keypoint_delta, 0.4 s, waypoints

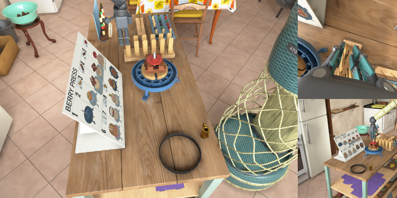R -136 599 890, -1 100 0, -12 0 99, 25. Base. Camera 726, -1 77 64, 100 1 0

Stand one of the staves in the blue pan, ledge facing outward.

R501509500499499499499499499 B500500500
